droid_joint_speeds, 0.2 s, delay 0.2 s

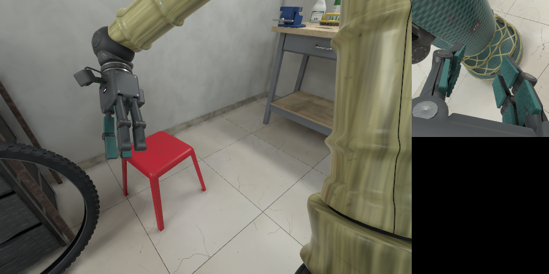R joints 159 22 26 114 7 -92 -78, 465 -94 802, -72 26 -65, 70 35 -63, 52. Torso joints 174. Base. Head -35 35. Camera 122 -51 1040, 67 -47 -57, -57 -82 0

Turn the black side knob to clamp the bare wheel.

[-0.01, 0.00, 0.00, 0.00, -0.01, 0.00, 0.00, 0.54, 0.000, 0.006, 0.000, 0.03, 0.00, 0.00]
